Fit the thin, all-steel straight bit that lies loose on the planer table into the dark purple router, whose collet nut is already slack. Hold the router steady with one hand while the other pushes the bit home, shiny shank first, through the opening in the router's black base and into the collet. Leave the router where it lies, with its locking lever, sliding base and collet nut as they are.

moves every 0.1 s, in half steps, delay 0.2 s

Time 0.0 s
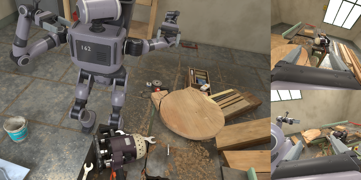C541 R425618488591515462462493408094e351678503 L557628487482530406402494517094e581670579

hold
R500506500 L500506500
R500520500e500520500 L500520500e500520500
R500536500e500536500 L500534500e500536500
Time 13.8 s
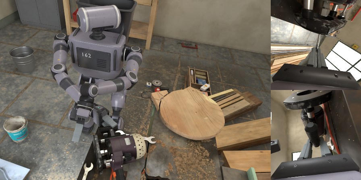C541 R496695397572498431501600499029e409689489 L457690365485560422517423438006e506676464

L526520484498490492500
L523512490498492492500
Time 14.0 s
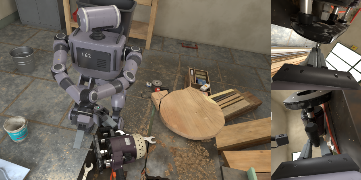C541 R496695397572498431501600499029e409689489 L460694362489559420516422440006e504677464

L519510494498492492500
hold
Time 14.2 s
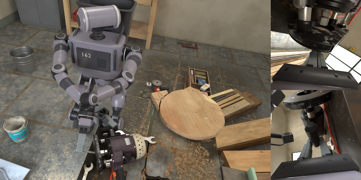C541 R496695397572498431501600499029e409689489 L463695360494559419516421441006e504677464

L503502499
hold
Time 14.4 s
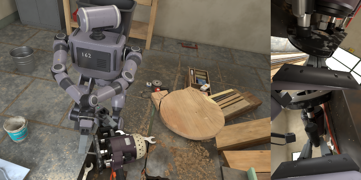C541 R496695397572498431501600499029e409689489 L465696360498558419515420442006e504677464

hold
hold
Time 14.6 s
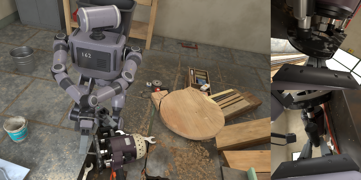C541 R496695397572499431501600499029e409689489 L465696360498558419515420442006e504677464

L504504497497496496500
L507506495495490493500
L506506497496490491500
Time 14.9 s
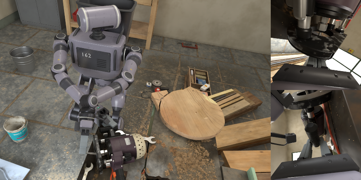C541 R496695397572498431501600499029e409689489 L465696360500557418515419443006e503677464

L506502497496492491500
L504502497496494495500e492494502
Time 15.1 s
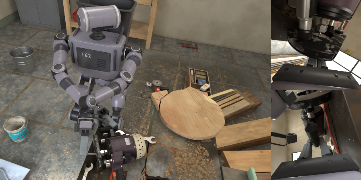C541 R496695397572498431501600499029e409689489 L466697359505556417514417445006e501677465

hold
hold
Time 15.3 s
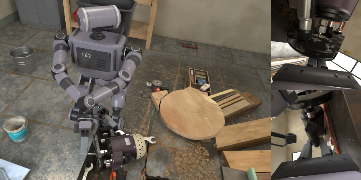C541 R496695397572498431501600499029e409689489 L466697359508554416514416447006e500676465

hold
hold
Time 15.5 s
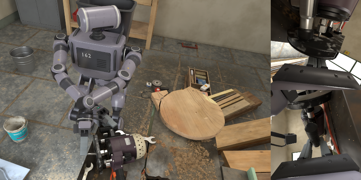C541 R496695397572499431501600499029e409690488 L466697359508554416514416447006e500676465

L503500499
L505498498
L505498498
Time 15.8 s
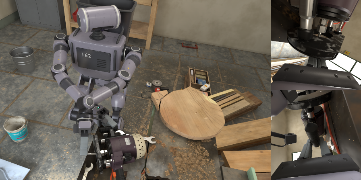C541 R496695397572499431501600499029e409689488 L466697359508554416514416447006e500676465

L503498499
L502500501
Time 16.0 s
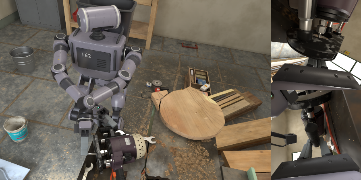C541 R496695397572499431501600499029e409689488 L467697359508554416514416447006e501676465

L503502504
L502500501
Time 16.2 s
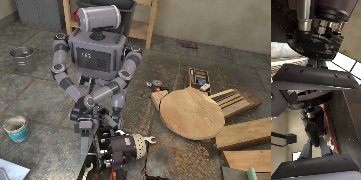C541 R496695397572499431501600499029e409689488 L467697359508554416514416447006e501676465

hold
hold
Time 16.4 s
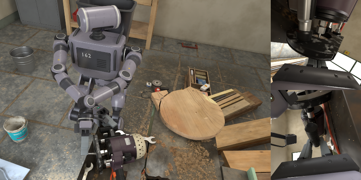C541 R496695397572499431501600499029e409689488 L467697359508554416514416448006e502677465

L502500501
hold
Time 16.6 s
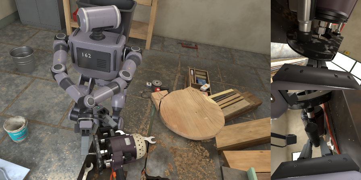C541 R496695397572499431501600499029e409689488 L467697359508554416514416447006e502676465

hold
L502500501
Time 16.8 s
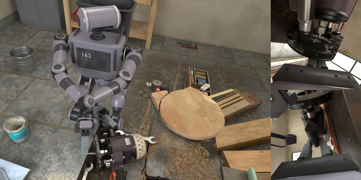C541 R496695397572499431501600499029e409689488 L467697359508554416514416447006e502677465

hold
hold
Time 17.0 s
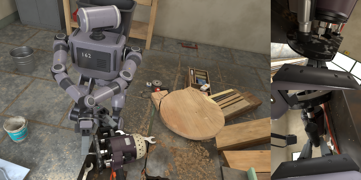C541 R496695397572499431501600499029e409689488 L467697359508554416514416447006e503677465

hold
L502504496497494494500
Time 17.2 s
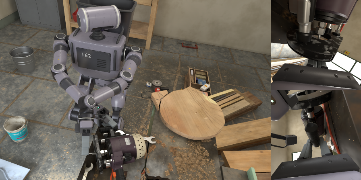C541 R496695397572499431501600499029e409689488 L468697359508554416514416447006e503677465

L503508495494488490500
L506506494489488490500e468492506
